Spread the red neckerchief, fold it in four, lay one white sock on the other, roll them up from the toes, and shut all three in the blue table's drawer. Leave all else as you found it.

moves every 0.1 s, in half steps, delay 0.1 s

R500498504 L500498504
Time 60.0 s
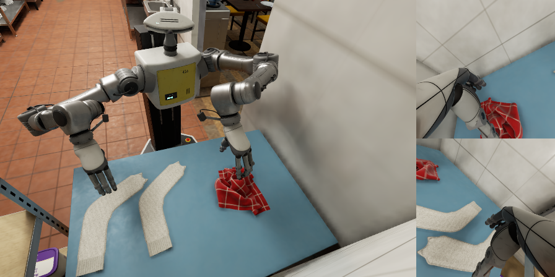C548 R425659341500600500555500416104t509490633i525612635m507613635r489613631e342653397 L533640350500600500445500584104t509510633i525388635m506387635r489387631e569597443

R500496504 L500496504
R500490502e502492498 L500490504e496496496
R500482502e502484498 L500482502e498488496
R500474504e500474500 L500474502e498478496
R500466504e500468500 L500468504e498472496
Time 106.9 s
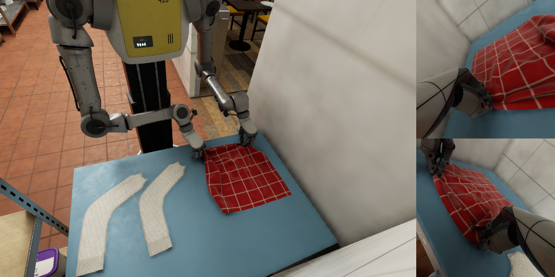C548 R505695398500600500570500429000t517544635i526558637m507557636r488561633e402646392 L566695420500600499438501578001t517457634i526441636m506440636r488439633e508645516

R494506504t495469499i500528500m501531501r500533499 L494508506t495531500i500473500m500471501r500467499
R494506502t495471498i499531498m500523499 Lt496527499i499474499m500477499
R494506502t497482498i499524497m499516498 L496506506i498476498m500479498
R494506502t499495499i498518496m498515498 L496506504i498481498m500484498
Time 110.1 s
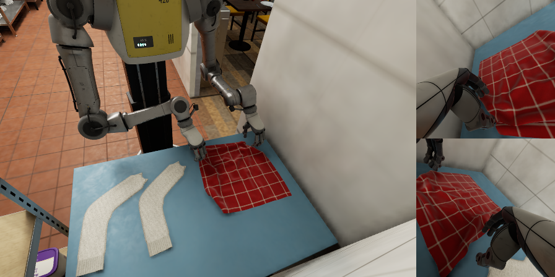C548 R504679384500600500562500421048t513519634i525583635m506583635r489583632e403644387 L573679409500600499439500579046t514479634i525418635m507416635r489418631e520646506

R517470401498518500500e525480458 L556468416t499503500i500499500
R515470403498516500500i500501500m500501500r500502500e527482462 L554468418500502500500
R515468405498516500500e527480462 L553466420500502500500i500498500
R514470411498516500500e528478464 L551468424500504498500
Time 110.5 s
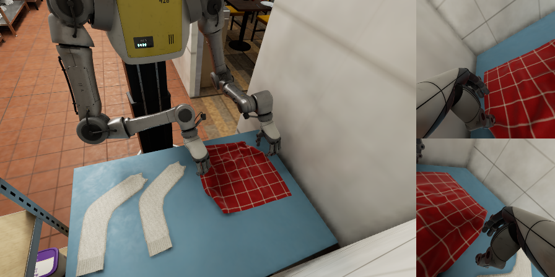C548 R508673363500600500552500415050t513518634i525584636m506584635r489584631e408640378 L585673391499600500440499580048t513481634i525417635m507417635r489416631e535645489

R513476423498514500500 L544474435
R510480439500510498500 L533480450
R505486462500506498500 L520484469
R499492482498504500500 L507490487
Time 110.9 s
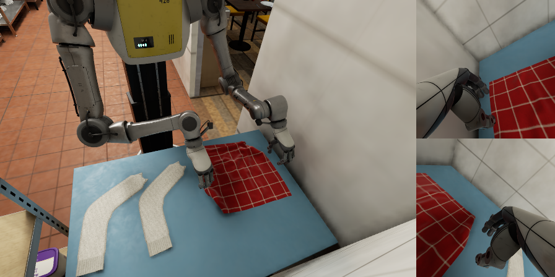C548 R511669350500600501545501411050t513518634i525584635m506584635r489584631e412636374 L593669380500600500442500581049t513482634i525416635m507417635r489415631e543642477

L500496498
hold
hold
hold
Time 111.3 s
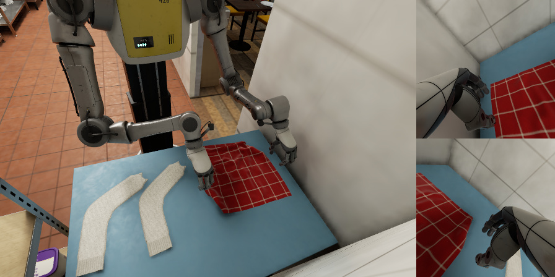C548 R511669349499600500545500410050t513518634i525584635m506584635r489584631e413636374 L593669380500600500442500581049t513482634i525416635m507417635r489415631e543642477

hold
hold
R498500502
hold
hold
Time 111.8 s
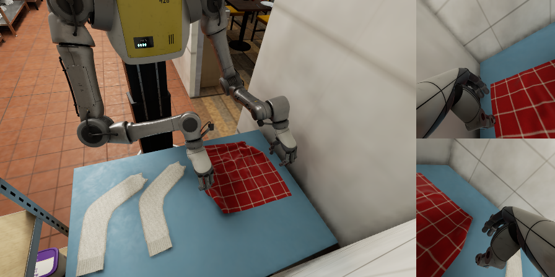C548 R511669349500600500545500410050t513518634i525584635m506584635r489584631e413636374 L593669380500600500442500581049t513482634i525416635m507417635r489415631e543642477

hold
R519504487t501504500i500496500m500496500r500496500 L507504481t501497500i500503500m500503500r500503500
R542512471500502500500t500503500i500499500m500499500r500495500 L519510459t501495500i500505500m500504500r500505500
R563520458t501508499i500496500m500498500 L530518440t500499500i500501500m500499500
